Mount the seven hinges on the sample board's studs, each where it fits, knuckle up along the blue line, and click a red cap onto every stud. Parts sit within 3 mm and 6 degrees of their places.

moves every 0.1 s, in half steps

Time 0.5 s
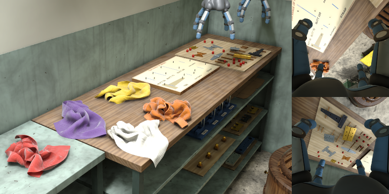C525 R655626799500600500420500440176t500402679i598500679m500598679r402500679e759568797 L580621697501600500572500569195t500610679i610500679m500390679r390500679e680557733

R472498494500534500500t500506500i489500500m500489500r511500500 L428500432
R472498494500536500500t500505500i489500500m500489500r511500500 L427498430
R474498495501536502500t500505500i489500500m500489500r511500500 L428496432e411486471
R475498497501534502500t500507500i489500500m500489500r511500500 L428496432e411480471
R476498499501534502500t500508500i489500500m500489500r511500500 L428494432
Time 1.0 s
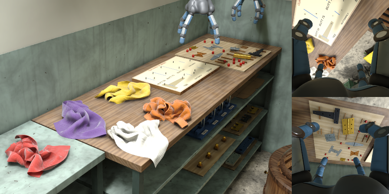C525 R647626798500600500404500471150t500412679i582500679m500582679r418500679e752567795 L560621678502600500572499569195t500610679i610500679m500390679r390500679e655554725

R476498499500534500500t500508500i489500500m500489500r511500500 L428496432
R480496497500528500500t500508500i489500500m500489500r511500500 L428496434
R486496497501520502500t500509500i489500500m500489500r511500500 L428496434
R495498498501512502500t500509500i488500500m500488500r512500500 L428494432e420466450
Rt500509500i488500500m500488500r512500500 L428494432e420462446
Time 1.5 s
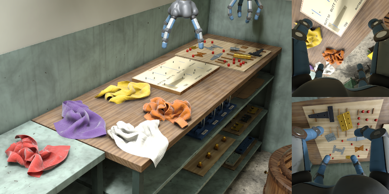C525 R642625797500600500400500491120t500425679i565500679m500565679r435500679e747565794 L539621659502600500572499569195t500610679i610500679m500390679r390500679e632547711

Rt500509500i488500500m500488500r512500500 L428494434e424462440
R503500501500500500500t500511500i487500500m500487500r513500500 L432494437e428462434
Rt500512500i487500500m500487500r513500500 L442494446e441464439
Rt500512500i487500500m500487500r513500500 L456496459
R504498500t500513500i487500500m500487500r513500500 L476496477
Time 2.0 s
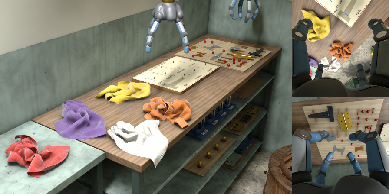C525 R642626797500600500400500491085t500442679i547500679m500547679r453500679e746565794 L523621645501600500572499570195t500610679i610500679m500390679r390500679e615538695

Rt500513500i487500500m500487500r513500500 L493494494
Rt500513499i487500499m500487499r513500499
Rt500513499i486500499m500486499r514500499
Rt500513500i487500500m500487500r513500500
Rt500512500i488500500m500488500r512500500
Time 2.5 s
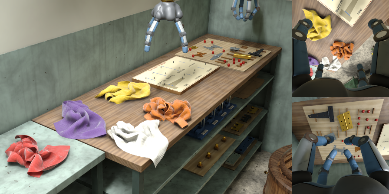C525 R642625797500600500400500491045t500463679i528500679m500528679r472500679e747565794 L523620645500600500572500569195t500610679i610500679m500390679r390500679e614537694

R504498499t500512500i488500500m500488500r512500500
R506496498t500512500i494500499m500494499r506500499 L506496498
Rt500512500i494500499m500494499r506500499 L506496500
Rt500512500i496500500m500496500r504500500
Rt500502498i492500497m500492497r508500497
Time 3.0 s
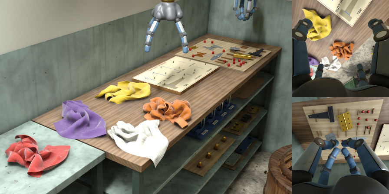C525 R642625797500600500400500491017t500481679i517500679m500517679r483500679e747566794 L523620645500600500572500569195t500610679i610500679m500390679r390500679e614538694

Rt500509494i481500490m500481490r519500490
Rt500502499i498500499m500498499r502500499
Rt500508498i493500496m500493496r507500496 B501504502
Rm500493496 B502511505
Rt500506497i492501495r508501495 B504518508
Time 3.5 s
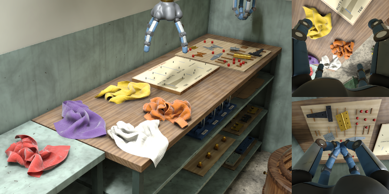C525 R639625795500600500401500490006t500486676i510499675m500511676r490499675e744566793 L521620641500600500571500570195t500610679i610500679m500390679r390500679e612538692

Rt500497501i503501502m500502501r497501502 B506525511
Rt500498501i502501501m500501501r498501501 B507532515
Rt500499501i501501501r499501501 B508538517
Rt500503499i497501498m500496498r503501498 B509542519
Rt500507497i490501495m500489494r510500495 B510546521
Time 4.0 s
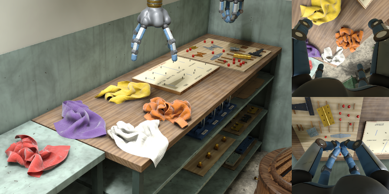C525 R615625776500600500401500484008t500485677i511500676m500512677r489500676e723565782 L507621615500600500567500575195t500610679i610500679m500390679r390500679e597538674

Rt500499501i502500501m500501500r498500501 B511549523
Rt500499501i501500501m500499500r499501501 B511552525
Rt500498502i505501503m500504502r495501503 B511554525
B512555525
B512555525
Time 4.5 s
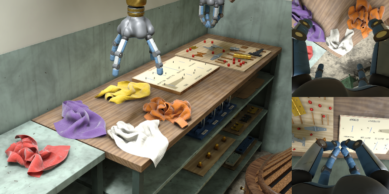C525 R583625746500600500403500474011t500484679i515500679m500515678r485500679e690565762 L490621576500600500559500580195t500610679i610500679m500390679r390500679e575538643

B511554526
Ri501500500r499500500 B510552524
B510548522
B510544520
B509539519
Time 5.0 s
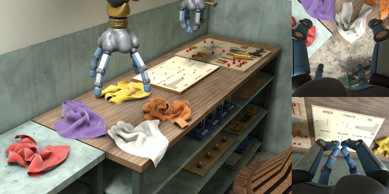C525 R556625715500600500406500466012t500484679i516500679m500515678r484500679e661566741 L478621538500600500552500585195t500610679i610500679m500390679r390500679e556538612

B508534516
B506528513
B505522510
B504515508
B502508504
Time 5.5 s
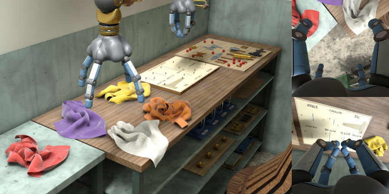C525 R544625700500600500407500462012t500484679i516500679m500515678r484500679e646566729 L474621520500600500549500587195t500610679i610500679m500390679r390500679e548538595

hold
hold
hold
hold
hold
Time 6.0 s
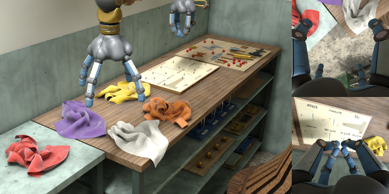C525 R544625701500600500407500462012t500484679i516500679m500515678r484500679e645566728 L474620520500600500549500587195t500610679i610500679m500390679r390500679e547538594

L502500498
hold
L504494504
Re492502503 Le496502498
R504496504
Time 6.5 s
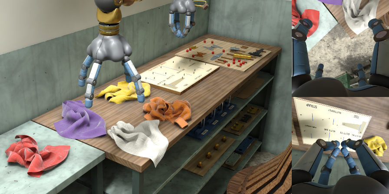C525 R544625701500600500407500462012t500484679i516500679m500515678r484500679e645566728 L474620520500600500549500587195t500610679i610500679m500390679r390500679e547538594

Re490506503 Le496506496
Re490508503 Le496508496
Re490512503 Le494510499
Re490510503 Le494510501
Re488512505 Le494512501
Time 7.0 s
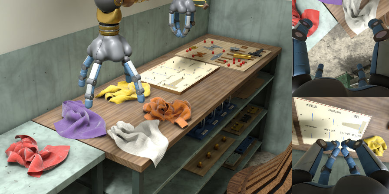C525 R544625701500600500407500462012t500484679i516500679m500515678r484500679e644569729 L474620520500600500549500587195t500610679i610500679m500390679r390500679e547541595

R504498502e488514505 Le494512501
Re488516505 Le494514501
Re486516505 Le492516501
Re486518505 Le492518501
Re486520505 Le492518501
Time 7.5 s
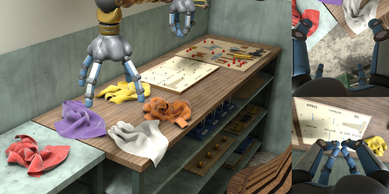C525 R544625701500600500407500462012t500484679i516500679m500515678r484500679e643575730 L474620520500600500549500587195t500610679i610500679m500390679r390500679e545546597

Re484520505 Le492520501
Re484522505 Le492522501
Re484524505 Le490522501
Re483524507 Le490522501
Re481524508 Le490522501
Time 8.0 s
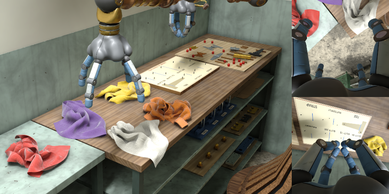C525 R544625701500600500407500462012t500484679i516500679m500515678r484500679e641583731 L474620520500600500549500587195t500610679i610500679m500390679r390500679e544553598

Re480524506 Le490524499
Re480524506 Le490524499
Re479520514 Le490522499
Re478514522 Le490522499
R502496502e477506532 Le490522499
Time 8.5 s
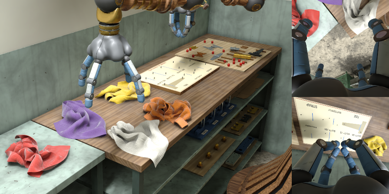C525 R544625701500600500407500462012t500484679i516500679m500515678r484500679e637590735 L474620520500600500549500587195t500610679i610500679m500390679r390500679e541560599

Re475500542 Le490522499
Re474496544 L502496502e490522499
Re475498540 Le490522497
Re477502532 Le490522497
Re478502528 Le490522497
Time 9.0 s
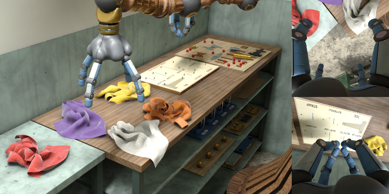C525 R544625701500600500407500462012t500484679i516500679m500515678r484500679e632591745 L474620520500600500549500587195t500610679i610500679m500390679r390500679e539567600

Re478500528 Le490522497
Re478500526 Le490522497
Re480502524 Le490522497
R504500500e480502522 Le490520497
Re482502520 Le490520497
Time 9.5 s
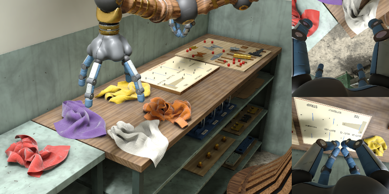C525 R544625701500600500407500462012t500484679i516500679m500515678r484500679e627592753 L474620520500600500549500587195t500610679i610500679m500390679r390500679e537573600

Re482502520 Le490520497
Re481502518 Le490520497
Re481502516 Le492520497
Re483502515 Le492520495
Re483502513 Le492520495
